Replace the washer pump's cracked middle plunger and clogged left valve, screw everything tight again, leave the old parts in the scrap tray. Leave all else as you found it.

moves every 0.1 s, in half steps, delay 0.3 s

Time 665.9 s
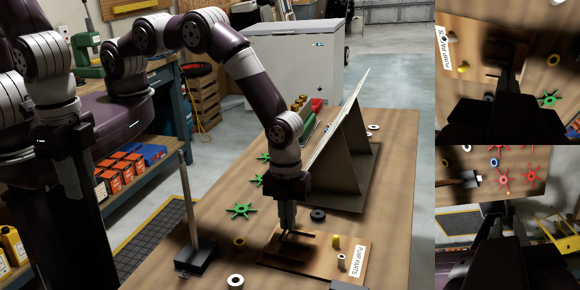C524 R435580394500600500462500407026e401468421 L527634432498600491410502544005e491526467

L409414525451506516500
L396434531453506515500
L399448531459504513500
L419462525468502511500
L441472517475502507500
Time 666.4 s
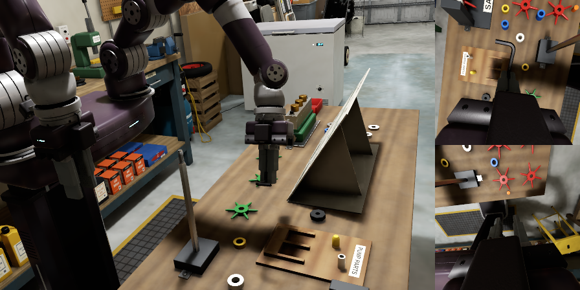C524 R435580394500600501462500407026e401468421 L515606434486588454411510545005e486500483

L462484510484502505500
L478490508493502504500
L490494503497502503500
hold
hold
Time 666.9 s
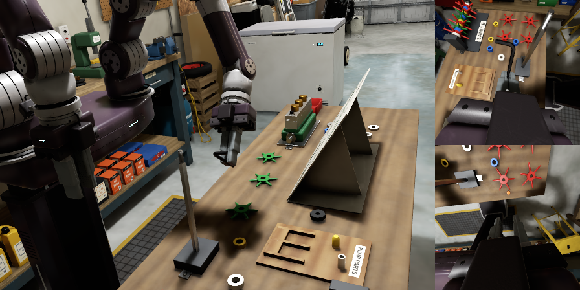C524 R435580394500600500462500407026e401468421 L496597440479571433411515543005e480494493

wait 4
L497500500
hold
hold
hold
B500501500
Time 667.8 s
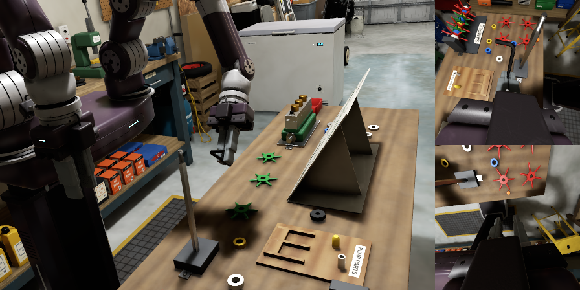C524 R435580394500600500462500407026e401468421 L495597440478570432411515544005e480494493

B500506500
B500513500
B500521500
B500528500
B501534500
L499498506 B501540500
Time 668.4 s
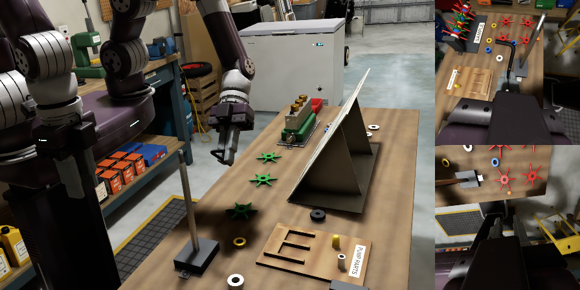C524 R436580396500600501462501407026e403468423 L496597442478570432411515544005e482494495

B500546500
B500552500
B500557500
B501561500
L500498503 B501565500
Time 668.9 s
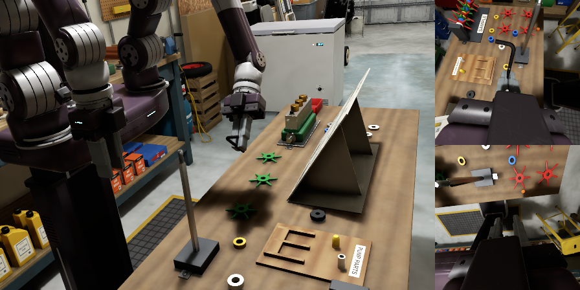C524 R445580413500600501462500407026e411468441 L505597459478570432411515544005e490494513

B500568500
B500571500
B501572500
B501573500
B500574500
